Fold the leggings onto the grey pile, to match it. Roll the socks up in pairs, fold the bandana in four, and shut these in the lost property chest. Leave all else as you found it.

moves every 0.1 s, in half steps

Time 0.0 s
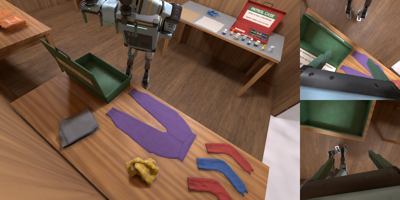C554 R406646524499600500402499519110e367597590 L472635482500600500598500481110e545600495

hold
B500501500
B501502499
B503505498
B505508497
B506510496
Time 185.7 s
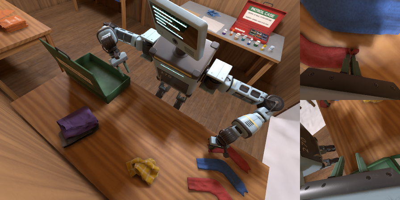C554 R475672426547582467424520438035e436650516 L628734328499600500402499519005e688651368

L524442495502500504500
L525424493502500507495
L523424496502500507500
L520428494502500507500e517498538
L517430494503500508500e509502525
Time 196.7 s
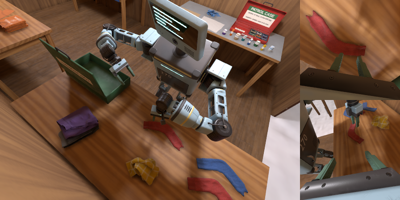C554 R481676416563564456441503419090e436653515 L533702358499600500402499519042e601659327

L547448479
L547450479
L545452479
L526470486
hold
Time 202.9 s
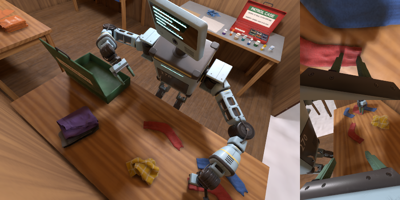C554 R481676416563564456441503419090e436653515 L587735275499600500403499524040e640668330

L500506500500500500493
hold
hold
L503508500501500499497
hold
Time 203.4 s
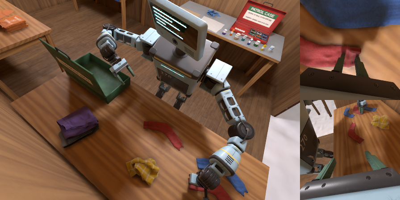C554 R481676416563564456441503420090e436653515 L587735275499600500403499525030e640668330

L503506500
L503506500499500499494
hold
L501506501501500499497
L501508501501500499500
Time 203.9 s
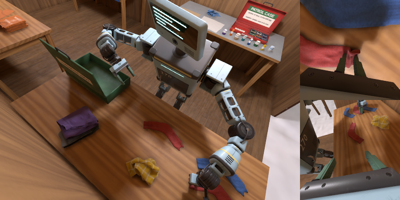C554 R481676416563564456441503419090e436653515 L587735275499600500403499525022e640668330

L501508501501500499494
L503506500
hold
hold
L503508500500500500493
hold
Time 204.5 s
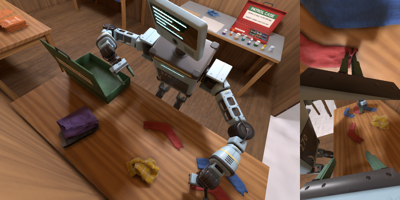C554 R481676416563564456441503419090e436653515 L587735275499600500403499525009e640668330

L501506501
hold
L503508500500500497495
L503508500501500499495
L501506501
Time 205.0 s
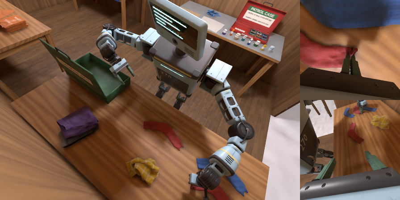C554 R481676416563564456441503419090e436653515 L587735275499600499403500525004e640668330

hold
hold
L501508501500500500490
hold
hold
hold
L501506501
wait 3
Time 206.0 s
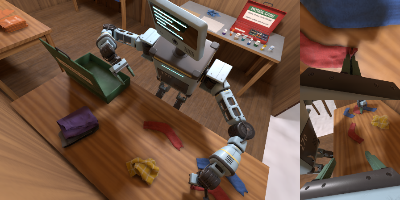C554 R481676416563564456441503419090e436653515 L587735275499600499403499524004e640668330

L510476498501500501500
L520444497503500503500
L522426494503500506500
L523426496504498507500
L518428495502498507500
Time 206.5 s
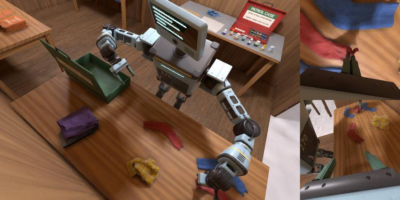C554 R481676416563564456441503419090e436653515 L592719274495600502403494524004e645663331

L515430495502500507500
L515430495503500508500
L514430494505500510500
L512430493503500511500
L511432494505498513500
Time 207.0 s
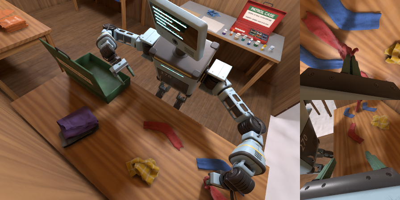C554 R481676416563564456441503419090e436653515 L596700272486599504404485523004e648657332

L511430494505498513500
L508432494503498511500
L507434496503500511500
L506438497503500511500
L504442498503498511500
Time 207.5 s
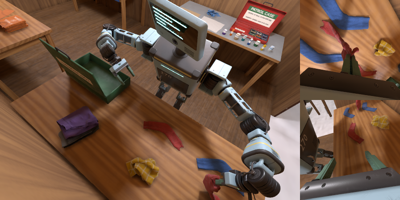C554 R481676416563564456441503419090e436653515 L598682271475597507406474522004e648652332

L503446503503498511500
L502446510503498511500e509478505
L498446520503498508500
L494446533503498508500
L490450543503498508500
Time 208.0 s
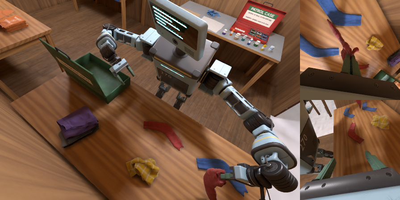C554 R481676416563564456441503419090e436653515 L598668277466594509408465519004e650648333

L489454550503498508500
L486460556504498507500
L486468558504498507500
L486480558503498508500
L489490558
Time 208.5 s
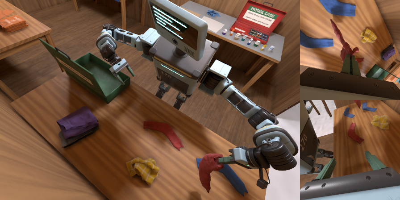C554 R481676416563564456441503419090e436653515 L594660292460591510410459516004e658647337

L492498561
L492502567
L494502574
L494500579
L494502582
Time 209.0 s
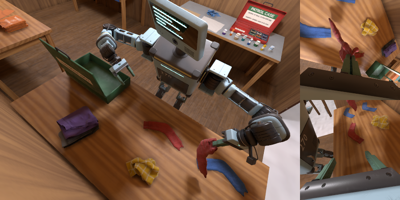C554 R481676416563564456441503419090e436653515 L592660311460591510410459517004e668648344

L493504584
L493504584
L491502582
L491504580
L488506577501502501500
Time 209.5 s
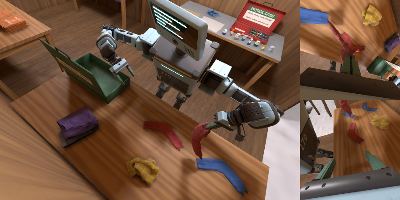C554 R481676416563564456441503419090e436653515 L590661333460591510410459517004e675648350

L485506571
L484506564
L482506557
L479508546
L477508536
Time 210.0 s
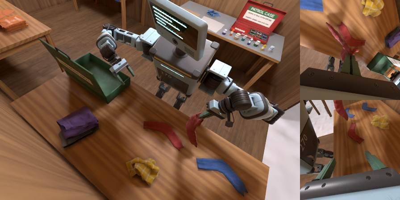C554 R481676416563564456441503419090e436653515 L585663348460591510411459517004e675648351

L485506519
L495502506
hold
hold
hold
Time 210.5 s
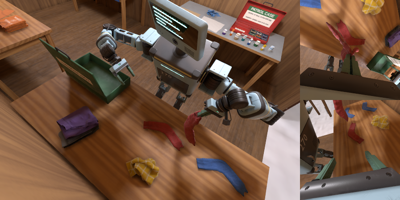C554 R481676416563564456441503419090e436653515 L583664350460591511411458517004e674648350

hold
hold
hold
hold
hold
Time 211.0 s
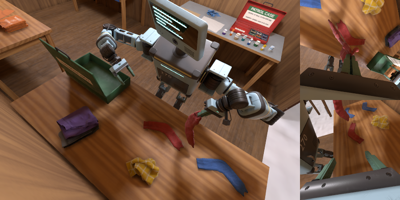C554 R481676416563564456441503419090e436653515 L583664350460591510411458517004e674648350

hold
hold
hold
hold
hold
